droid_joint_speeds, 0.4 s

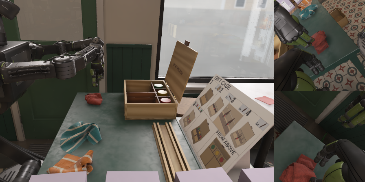R joints 93 -7 -86 66 97 -79 -19, 443 142 896, 0 -35 -94, -2 94 -35, 30, tips 15 24 124, 24 70 125, 6 70 125, -10 40 66, -21 39 60. L joints 71 69 -60 92 117 -87 -63, 434 324 906, 0 1 -100, -6 100 1, 34, tips 15 -23 124, 24 -72 126, 6 -72 125, -10 -40 66, -21 -39 60. Torso joints 314. Base. Camera 591 -1037 1347, 9 92 -38, 100 -8 4

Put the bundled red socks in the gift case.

[0.03, 0.48, 0.04, 0.62, -0.04, 0.25, 0.43, 0.68, 0.000, 0.000, 0.000, 0.000, 0.000, 0.000, 0.000, 0.000, 0.000, 0.000, 0.000, 0.000, 0.000, 0.000, 0.000, 0.02, 0.00, 0.01, 0.00, 0.01, -0.02, 0.01, 0.64, 0.000, 0.000, 0.000, 0.000, 0.000, 0.000, 0.000, 0.000, 0.000, 0.000, 0.000, 0.000, 0.000, 0.000, 0.000, -0.011, 0.000, 0.000, 0.000]
